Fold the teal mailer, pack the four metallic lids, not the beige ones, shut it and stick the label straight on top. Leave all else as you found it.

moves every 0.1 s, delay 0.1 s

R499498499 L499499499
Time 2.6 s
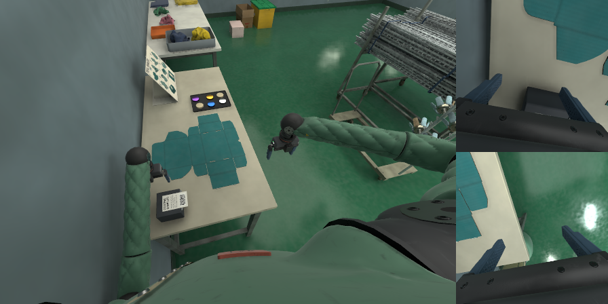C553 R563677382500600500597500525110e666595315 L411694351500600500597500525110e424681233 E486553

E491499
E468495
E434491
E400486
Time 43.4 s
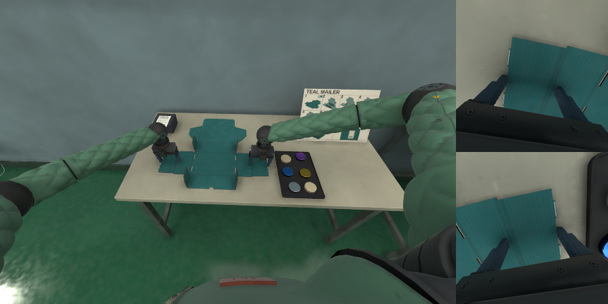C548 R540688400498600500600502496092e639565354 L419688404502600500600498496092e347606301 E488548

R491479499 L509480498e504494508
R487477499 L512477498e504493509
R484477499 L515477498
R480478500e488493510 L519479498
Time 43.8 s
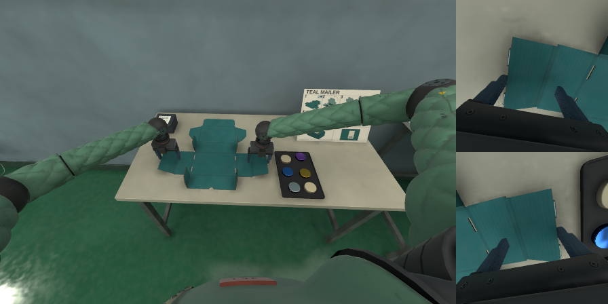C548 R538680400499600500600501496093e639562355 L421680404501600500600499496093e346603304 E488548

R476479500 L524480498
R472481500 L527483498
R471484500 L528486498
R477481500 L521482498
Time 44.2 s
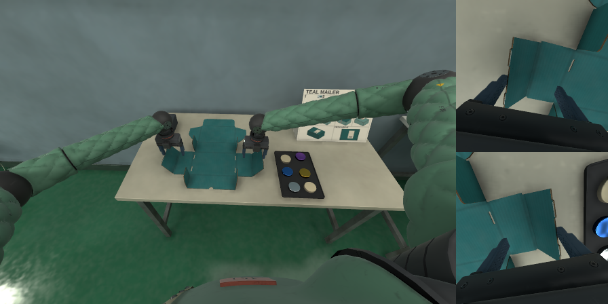C548 R529671401500600500600500496091e634558360 L430671405500600500600500497091e349601308 E488548

R483476498500497503500 L515477500500503497503
R474477492501483502500e485492511 L522477507500517498500e513490518
R460482484501467500500e469492520 L535482513501533499500e525489529
R451488480501459499500e458495525 L541489516501541499500e534491535
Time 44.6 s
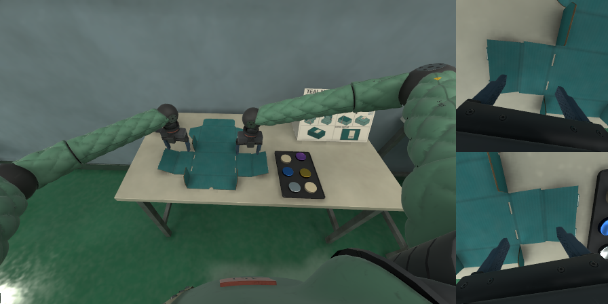C548 R518664397498600500598502520090e628554363 L440664407502600499596498473094e354597314 E488548

R450492480501458499500e455498525 L540492519501542500500e537493534
R450496481501458499500e453499524 L539495521501542501500e539492534
R451500479501458499500e452501522 L538499522501542501500e541493532
R453508475501457499500e450505520 L535506525501543500500e543496530
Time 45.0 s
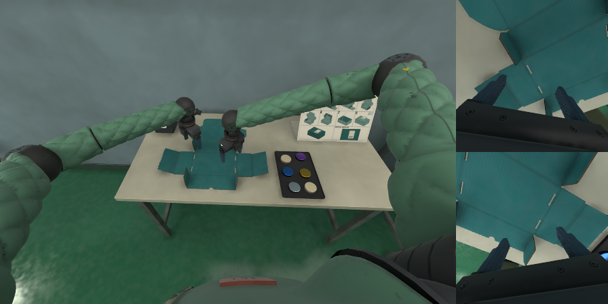C548 R500662390500600501574500567090e616552369 L455662415501600499569499428094e364594323 E488548

R456514474502457499500e450509518 L530513528501543500500e545499527
R460521473502459499500e451513515 L523520530501542500500e545502524
R462524473501461499500e452515513 L517524531501539501500
R463527473501473499500e451519511 L514528531501527500500
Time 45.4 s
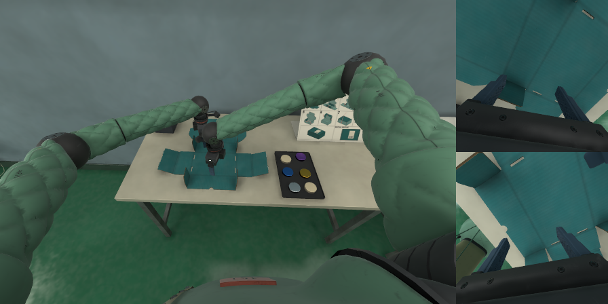C548 R480671378500600503515497599090e591556378 L468671429500600499508499400094e384592336 E488548

R466525475501488500500 L512527529501513500500
R478516482500497500500 L507517518
R491505492
R499499498500500500500
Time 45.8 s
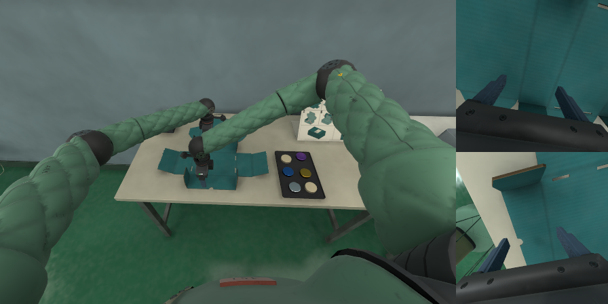C548 R471678371500600503504497600090e580560379 L472679437500600499496499400094e394595339 E488548

L499498498
hold
hold
L499499499
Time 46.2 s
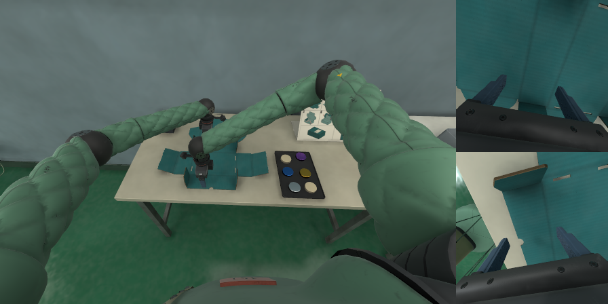C548 R471678371500600503504497600090e580561380 L471678437500600500496500400094e394595340 E488548

R500498499 L499498498
hold
hold
hold
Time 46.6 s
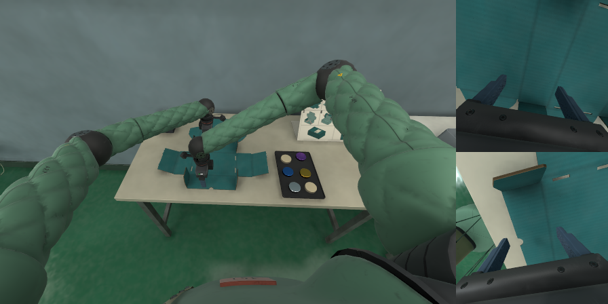C548 R471678371500600503504497600090e581560380 L471678437500600500496500400094e394595339 E488548

L499498499
R499506499 L499507499
R499518498 L499522499
R499526498 L499531498
R500523499 L499526498
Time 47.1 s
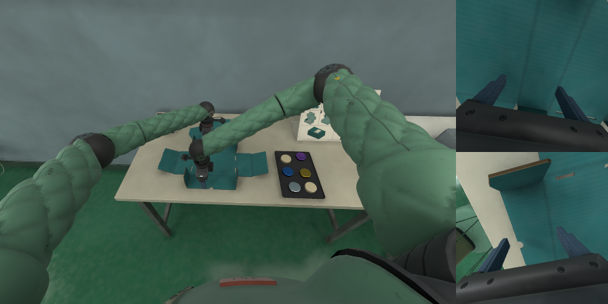C548 R471684371500600503504497600090e579565380 L471686437500600499496499400094e396599339 E488548

R500517499 L499517499
R500510499 L500509498
R500505502e495504500 L500510497
R500502507
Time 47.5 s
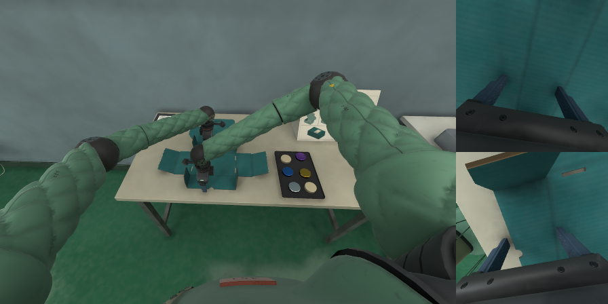C548 R471689372500600503504497600090e578569380 L471689438500600500496500400094e397601339 E488548

R500500510
R500498508
R500494504
R500490504 L500510497
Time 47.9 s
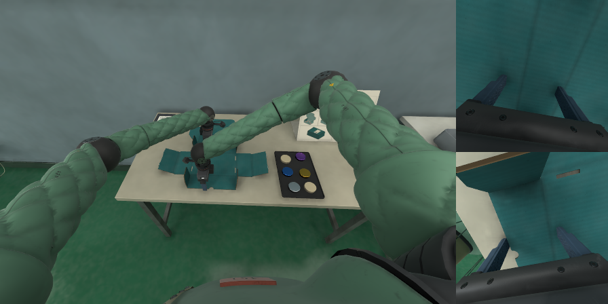C548 R471689375500600502504498600092e578568380 L471689438500600500496500400094e398601340 E488548

R500484506
R501479509
R501475513
R501473519e504484501
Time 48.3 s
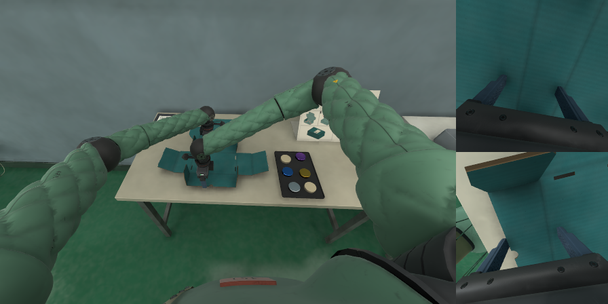C548 R471682376500600501503499600094e580564381 L471689439500600500496500400093e399601340 E488548

R501475524502500500506e503485501
R501478528e502487501
R500484517e500491501
R499491490503500500510e497495501
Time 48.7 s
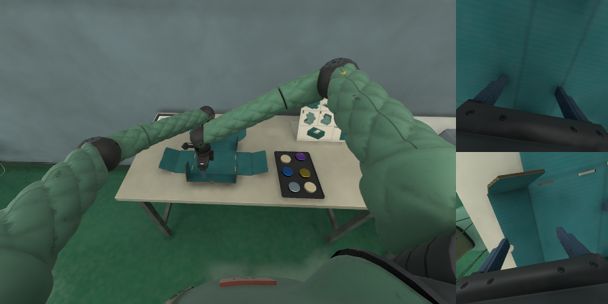C548 R472674384500600502503498600090e582558381 L471689439500600500496500400093e398601340 E488548

R498504469
R498520467502500500500
R499531476504500500492
R499533489507500500500
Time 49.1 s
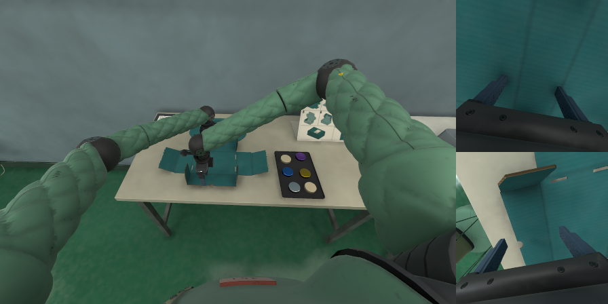C548 R471679374500600505503495600100e581560381 L471689438500600500496500400093e398601339 E488548

R500522501510500499500e486512501
R501503509513500499500
R500485515513500500500
R500475517510500500500
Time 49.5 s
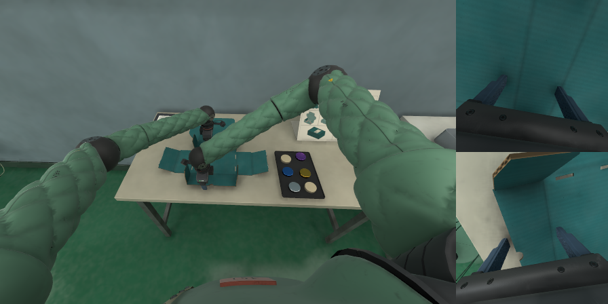C548 R471685375501598520503480598090e576564381 L471689438500600500496500400093e398601339 E488548

R501475520503500500500
R501481529493501500500
R502492531487501500484
R503500526485500501500e505501499
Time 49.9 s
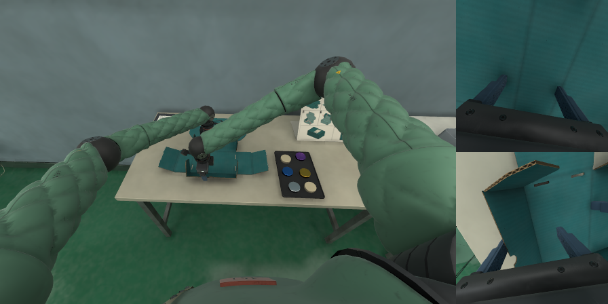C548 R472676385501599515503485599091e580558381 L471689439500600500496500400093e398601340 E488548

R505505513486500501460
R507506499491500501469
R507505487496500500460
R506503482498500500500
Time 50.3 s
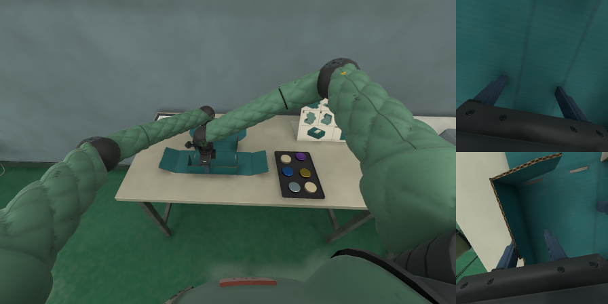C548 R474679387500600501503499600035e582559380 L471689438500600500496500400093e398601339 E488548

R504501485
hold
hold
hold
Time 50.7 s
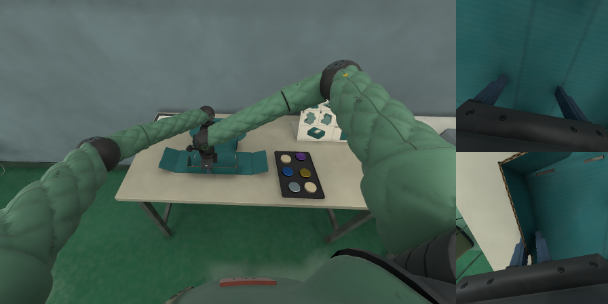C548 R475680382500600500503500600015e584560380 L471689438500600500496500400093e398601339 E488548

R499499499500500500484
hold
hold
hold
R499501496
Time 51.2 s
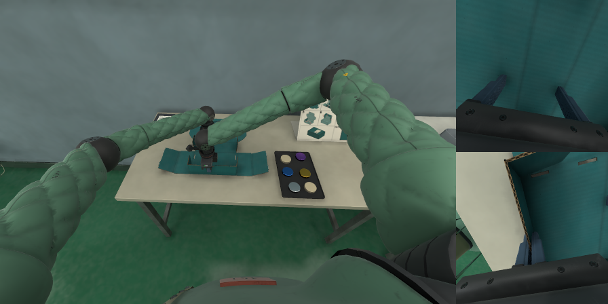C548 R475680383500600502504498600003e584560380 L471689438500600500496500400095e398601339 E488548

R499503496
R499504496
hold
hold
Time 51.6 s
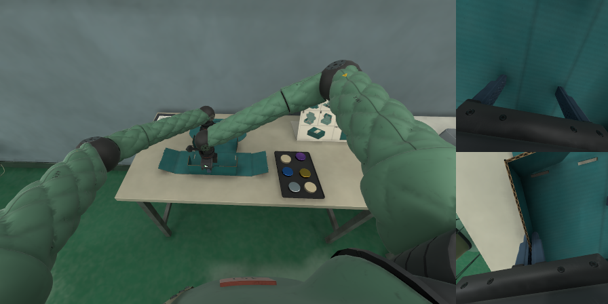C548 R475680383500600502503498600002e584560380 L471689438500600500496500400095e398601339 E488548

L495498494
L488486492e490494499
L471478489e473489494
L457477487e465490489
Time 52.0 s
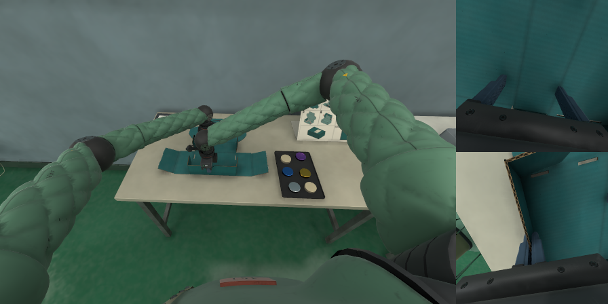C548 R475680382500600501503499600002e584560379 L468686436500600500496500400094e394599338 E488548

L452486489e469496487
L461493493e481500490
L477498494e492502495
L493499493e500502499
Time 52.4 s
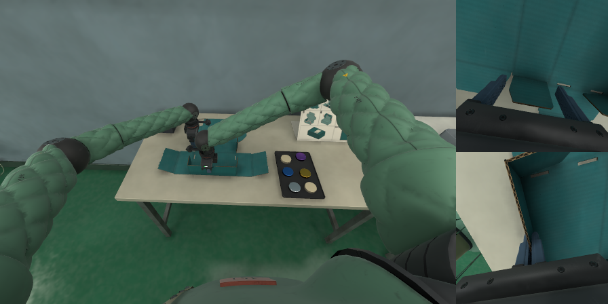C548 R476680382500600501504499600002e585560379 L451682432500600500496500400094e379596332 E488548

L500496491
L501492490
L500488489
L499486487
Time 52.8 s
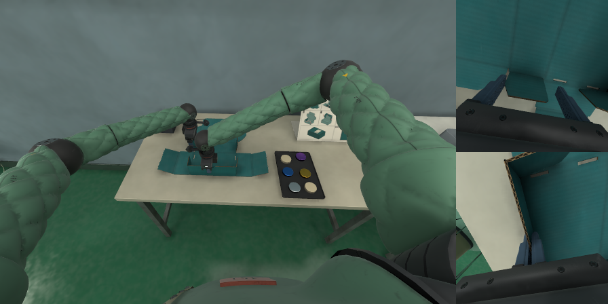C548 R475680382500600500503500600002e584560379 L450679428500600500496500400095e374594330 E488548

L499484486
L500485484
L499486481
L499487478499500500492
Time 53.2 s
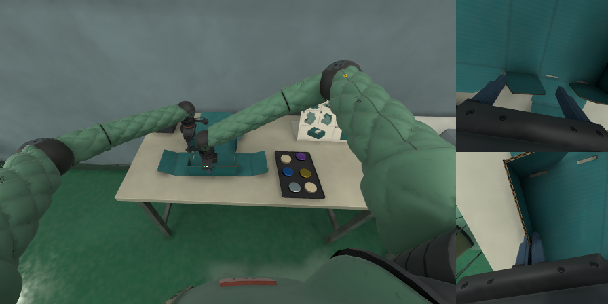C548 R475680382500600500502500600002e584561379 L450673424500600501496501400096e370593329 E488548

L499490478
L499493477498500500487
L499497476e494500496
L499501475
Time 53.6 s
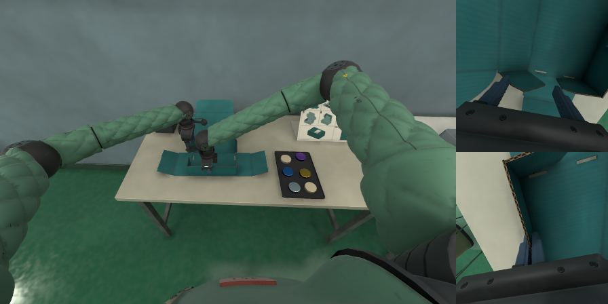C548 R475680382500600500502500600002e584561380 L450668416500600502496502400083e363591324 E488548

L499505473
L499509472
L498514475
L499518479
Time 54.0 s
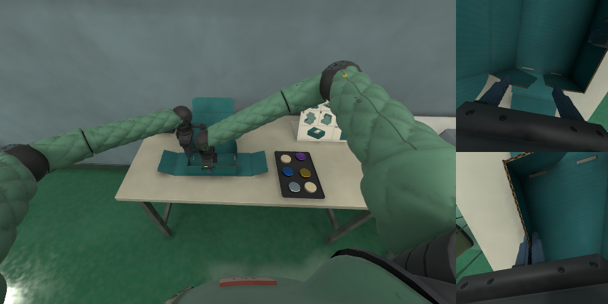C548 R475680382500600500502500600002e584561380 L449669407500600503496503400081e357591321 E488548

L499517487
L499515493496500500489
hold
hold
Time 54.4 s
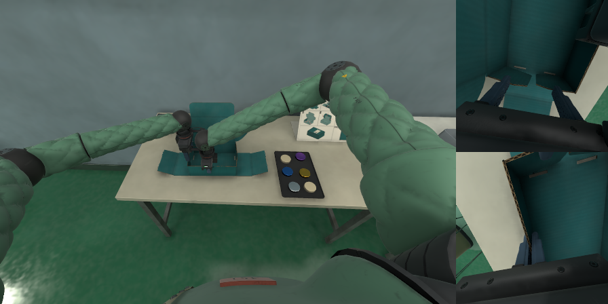C547 R475680383500600500502500600002e584561381 L449670404500600503496503400080e356592320 E488548

hold
hold
hold
R500499499500500500500
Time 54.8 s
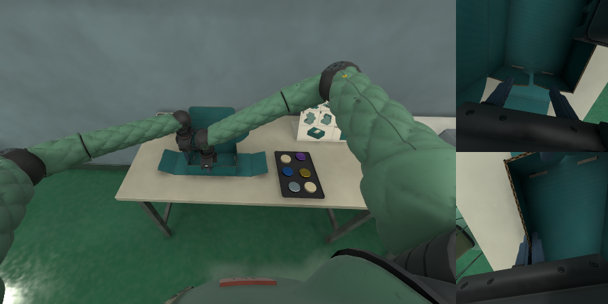C548 R475680383500600499503501600002e584561381 L449671403500600501496501400070e357592320 E488548

hold
hold
R501499499
R500499499500500500500
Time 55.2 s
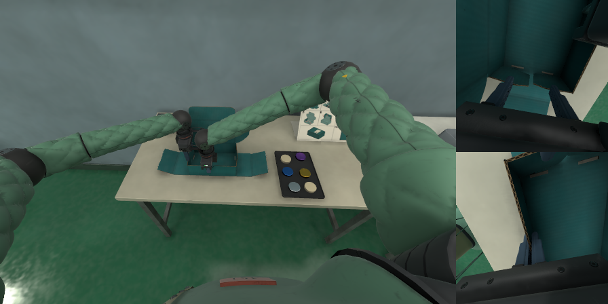C548 R475680383500600498503502600002e584561380 L449671403500600501496501400069e357592320 E488548

hold
hold
hold
hold
R501499499500500500527
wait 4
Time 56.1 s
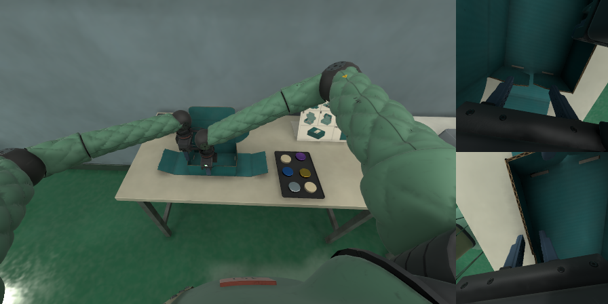C548 R475680383500600498503502600029e584561380 L449671403500600501496501400069e357592320 E488548

hold
R502488500502501500500
R504469500
R514455500501505500500e520476497
R528454500499512501500e534475493
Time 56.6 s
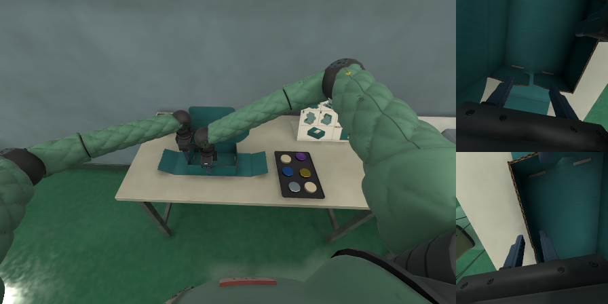C548 R476672383500600500504500600029e589555380 L449671403500600501496501400069e357592319 E488548

R542461502498521502485e547480487
R551476504497528502500e558493481
R556485507497532503500e559497477
R558497505497533503500e557505474
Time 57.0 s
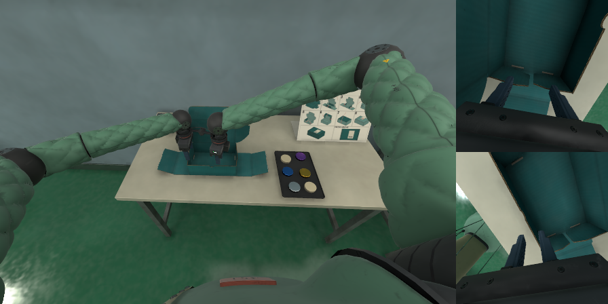C548 R491659384497600499531502595015e606549375 L449671403500600501496501400069e357593319 E488548

R557500507497533503500e556507471
R557503509497534503500e553507469
R557506511497534503500e549507468
R555508514497533503500e543507469
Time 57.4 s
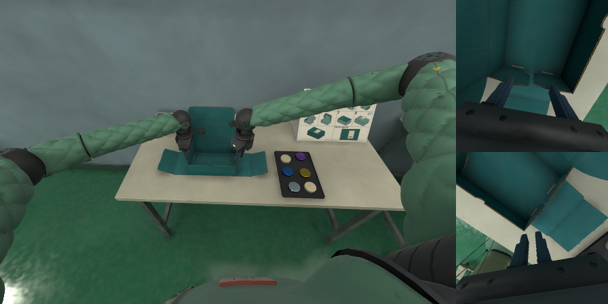C548 R515659388491600497571509569014e631550362 L449671403500600501496501400069e356592319 E488548

R554510517497533502500e538509470
R553512520497534502500e534509471
R551517521497532502500e527511475 L499509499499500500500
R549522520498529503500e522511478
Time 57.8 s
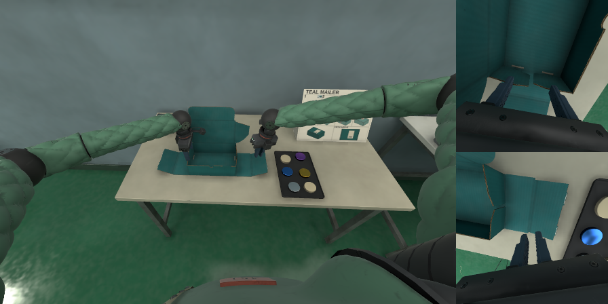C548 R541664396485599498597515521014e652554345 L448671404500600501496501400069e356593320 E488548

R541531516499521502500e512513487
R530543510500511501500e500518498
R515546504e490520508
R502537500
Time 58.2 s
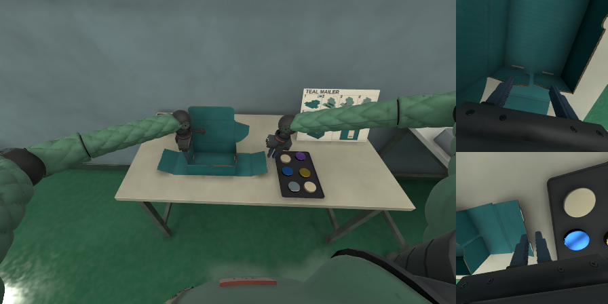C548 R555676402482598501598518496014e655558341 L448670404500600501496501400069e355592320 E488548

R494524499
R490510500
R489499499502500502500
R488490499505500506500
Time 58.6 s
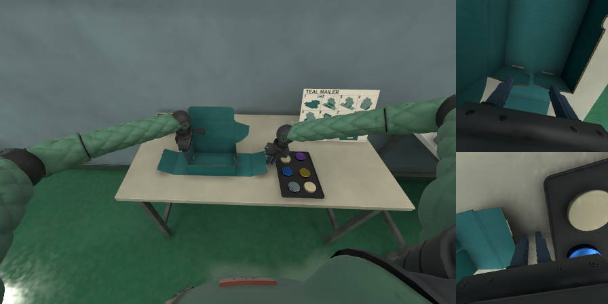C548 R554688403482598501598518497014e652563344 L448671404500600501496501400069e356592319 E488548

R488485500507499510500
R486483500507499510500
R486483500507499509540
R488484500507499506540
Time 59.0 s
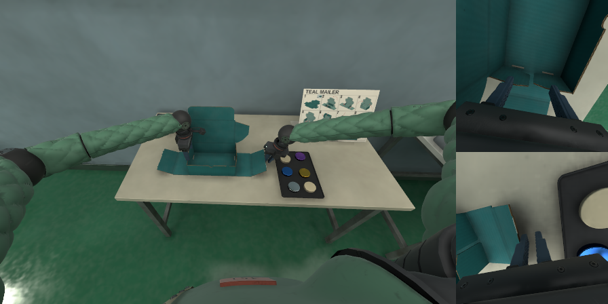C548 R549682403470595510595531500014e656563339 L448671404499600501496501400069e355592320 E488548

R489483500508499505540e504498496
R487480500509499505523e503497497
R482477501509499504500e499498501
R473474502507500503500
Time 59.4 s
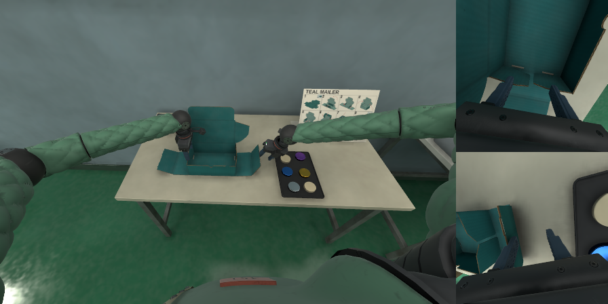C548 R545676403463591519593537504054e659562337 L448670404500600501496501400069e355592320 E488548

R464475502505499504500
R462479502502498506500
R460487501501497510500e485503516
R456496502501496514500
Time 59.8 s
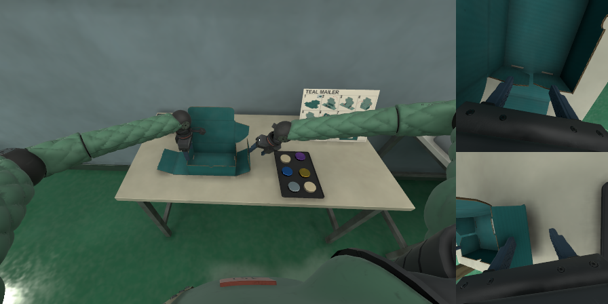C548 R530666405455586525589544509064e655562341 L448671404500600501496501400069e356592320 E488548

R454504502500496514500
R453508501500497511500
R457509501e471519523
R463509499e471516522
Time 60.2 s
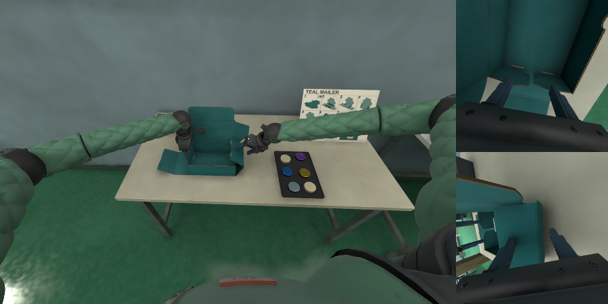C548 R512668405440577522580559513065e646569348 L448671404500600501496501400069e356592320 E488548

R471510498501502492500e469513523
R482511497502505481500e466509525
R491510499503508472500e458503530
R495511501501510468500e447498536
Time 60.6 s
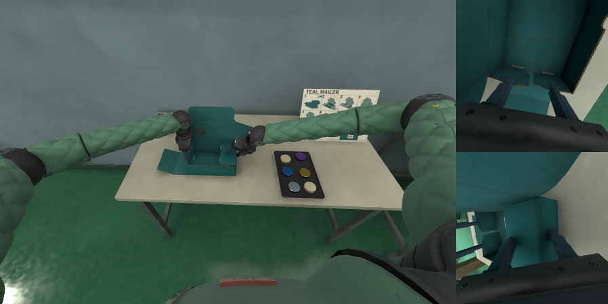C548 R503672405450583525587549511065e638572354 L448670404500600501496501400069e356592320 E488548

R498513503501510470487e446498534
R504514504504508475500e456502525
R510513503505505483469e472504514
R515510503504504490500e487503506
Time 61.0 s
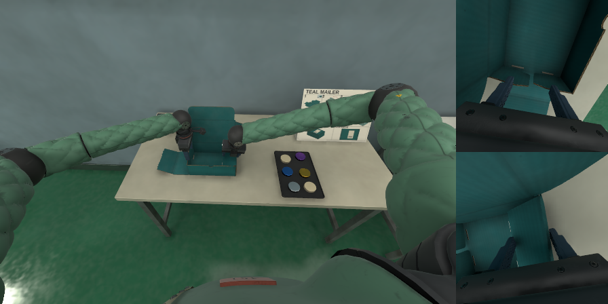C548 R503677406491594532600510500061e620571367 L449670404500600501496501400069e357592320 E488548

R514508502503502495490e495503502
R514508502502501498482
R513507502502500499477
R508505501
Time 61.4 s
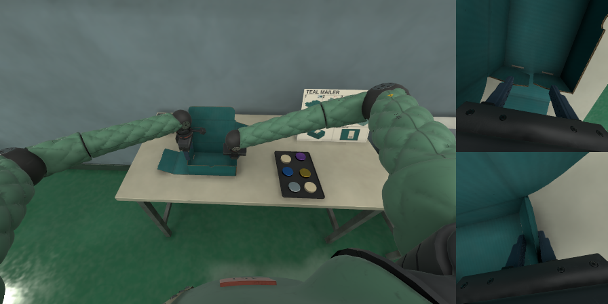C548 R509681407501593537600500497014e619572367 L449670404500600501496501400069e357592320 E488548

R504507501
R503513501
R503519500
R503520500500501499497
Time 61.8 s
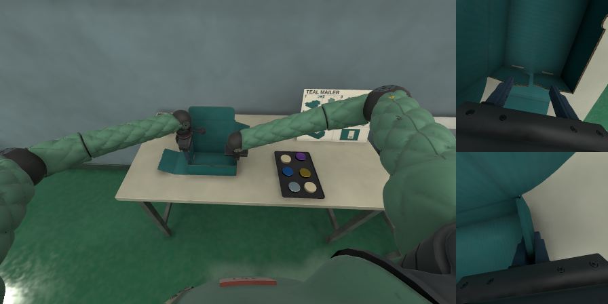C548 R509683408501593538600500497010e619573367 L449671404500600501496501400069e357592320 E488548

R503520499e492510502
R503521499
R503522499499500500500
hold
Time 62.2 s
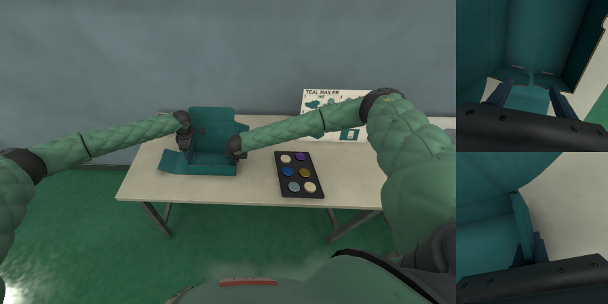C547 R509687409501593537600500497009e617575368 L449671405500600501496501400069e357593321 E488548

hold
hold
hold
hold
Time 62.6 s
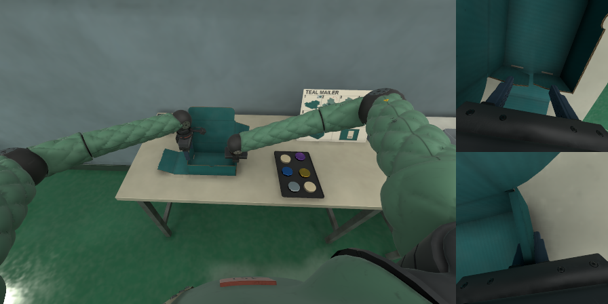C547 R509687409501594535600500497009e617575368 L448671405500600501496501400069e357593321 E488548

hold
hold
L500509498
hold
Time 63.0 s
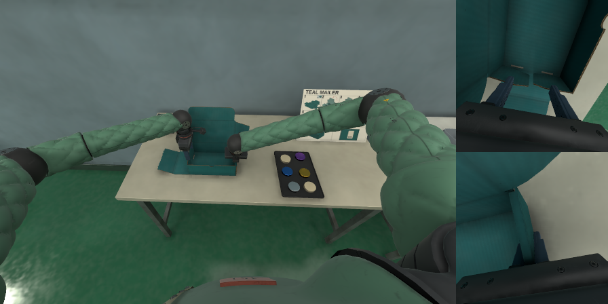C547 R509687409501594535600500497009e617575368 L449671405500600501496501400069e357593321 E488548

R503512501 L502499497
R503505501 L504483495
R503502501 L494471493500492499500
R503501501 L476466492500480499460
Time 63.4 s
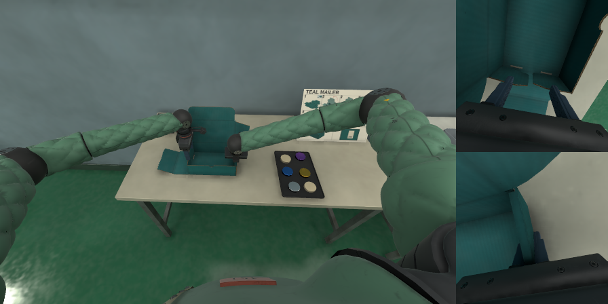C548 R509687407501594535600500497009e618575366 L450667403500600500497500400070e355590319 E488548

L459478494499468499500
L451492499499459499500e480501480
L450505504498456498500e484505481
L451510507498456498500e487508482
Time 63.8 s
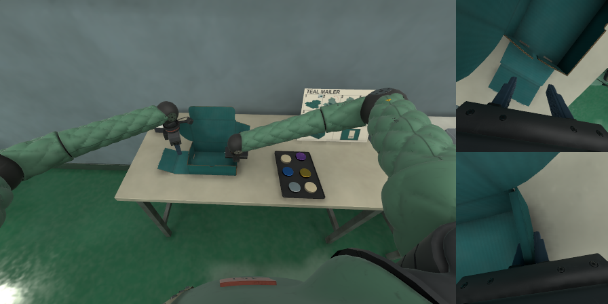C548 R510687407501594535600500497009e618575366 L433660401502600499545499411036e345589309 E488548

L451513508498455499500e490511483
L452514508499455499500e492511485
L453518508499454499500e494513486
L456522508499455499500e497515488
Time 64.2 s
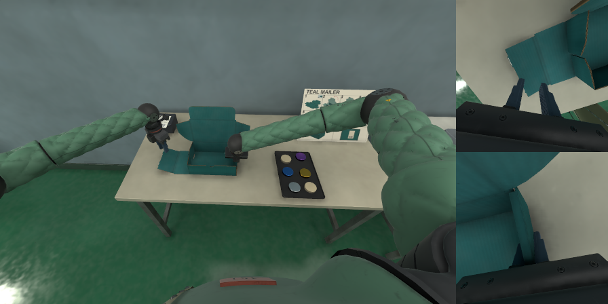C548 R510687407501594535600500497009e619575366 L413666405505600499589495456030e339593300 E488548

L465532505499465499500e502518492
L477541503500481499500
L491542500500493500500
L500535500
